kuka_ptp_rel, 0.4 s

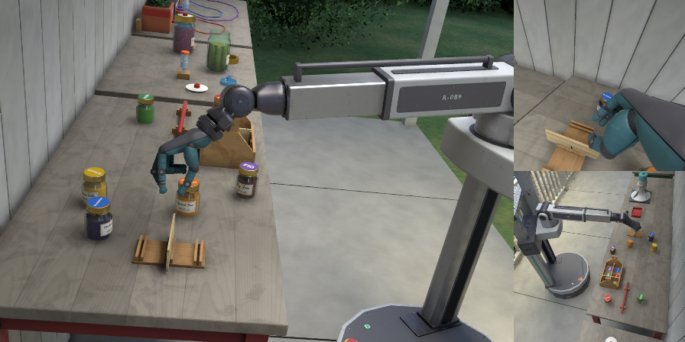R joints 13 84 195 17 -42 14, 847 -118 939, 20 38 -90, 89 -45 0, 22, tips 15 29 122, 24 66 123, 6 66 123, -8 31 78, -18 32 70. Torso joints 683. Base. Camera 1191 860 1523, -43 -78 -45, -90 42 12

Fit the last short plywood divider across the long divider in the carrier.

PTP_REL {A1 -0.86, A2 -2.81, A3 10.7, A4 3.13, A5 1.75, A6 -4.10}
GRIP(22.3)
